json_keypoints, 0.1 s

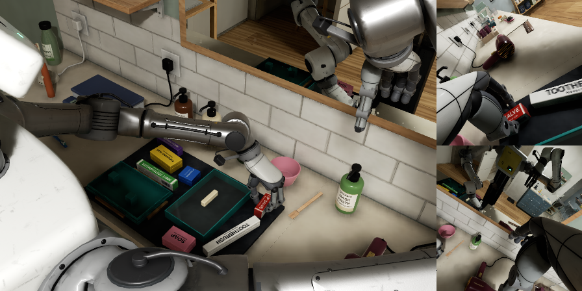R 614 -219 519, 0 0 -100, 100 0 0, 104, tips 9 -10 133, 25 112 135, 7 113 135, -11 113 131. L 673 24 45, 0 0 -100, -18 98 0, 21, tips 15 -30 134, 25 -67 136, 7 -67 136, -11 -43 71. Base. Camera -30 -447 963, 56 51 -65, 68 -73 1
{"right": {"points": [614.2, -219.2, 639.3, 552.1, -219.2, 519.4, 675.8, -219.1, 519.1], "thumb": [8.8, -10.0, 133.1], "index": [24.9, 112.2, 134.9], "middle": [6.5, 112.7, 135.3], "ring": [-11.4, 113.1, 131.4]}, "left": {"points": [673.6, 23.7, 165.2, 669.5, 43.7, 45.3, 676.9, 3.6, 45.2], "thumb": [15.2, -30.0, 134.4], "index": [25.3, -67.3, 135.7], "middle": [6.7, -66.6, 136.0], "ring": [-11.0, -43.2, 71.5]}, "base": [0.0, 0.0, 0.000]}

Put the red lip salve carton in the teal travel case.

{"right": {"points": [614.1, -219.1, 639.2, 552.1, -219.2, 519.3, 675.8, -219.1, 519.2]}, "left": {"points": [673.2, 23.7, 167.1, 670.6, 35.5, 47.1, 675.0, 11.9, 47.1], "thumb": [17.2, -48.0, 130.4], "index": [24.3, -61.3, 133.7], "middle": [6.7, -58.6, 133.0], "ring": [-11.0, -43.2, 68.6]}, "base": [0.1, -0.1, 0.000]}
